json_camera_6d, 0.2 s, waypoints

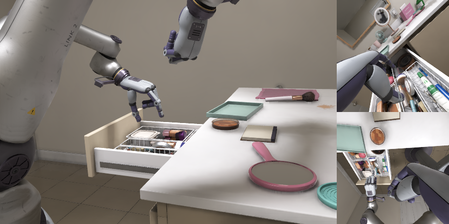R 9 -167 839, -50 -2 87, -3 100 0, 0, tips 16 45 137, 23 57 138, 6 55 137, -11 28 78. L -63 10 1110, 32 92 20, -87 20 45, 48, tips 16 -3 137, 27 -99 138, 6 -36 99, -11 -30 89. Camera 427, -4 -97 -23
{"right": {"position": [0.009, -0.167, 0.839], "rotation": [0.865, 0.027, 0.501, -0.033, 0.999, 0.004], "gripper": 0.000, "thumb": [0.016, 0.045, 0.137], "index": [0.023, 0.057, 0.138], "middle": [0.006, 0.055, 0.137], "ring": [-0.011, 0.028, 0.078]}, "left": {"position": [-0.063, 0.010, 1.110], "rotation": [-0.377, 0.323, -0.868, -0.868, 0.204, 0.453], "gripper": 0.048, "thumb": [0.016, -0.003, 0.137], "index": [0.027, -0.099, 0.138], "middle": [0.006, -0.036, 0.099], "ring": [-0.011, -0.030, 0.089]}}

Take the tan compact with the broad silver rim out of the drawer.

{"right": {"position": [0.009, -0.167, 0.839], "rotation": [0.865, 0.027, 0.502, -0.034, 0.999, 0.004], "gripper": 0.000, "thumb": [0.017, 0.048, 0.136], "index": [0.023, 0.054, 0.137], "middle": [0.005, 0.055, 0.137], "ring": [-0.011, 0.029, 0.078]}, "left": {"position": [-0.049, 0.049, 1.118], "rotation": [-0.374, 0.323, -0.869, -0.869, 0.207, 0.450], "gripper": 0.049, "thumb": [0.016, -0.002, 0.137], "index": [0.027, -0.099, 0.138], "middle": [0.005, -0.036, 0.099], "ring": [-0.011, -0.031, 0.089]}}
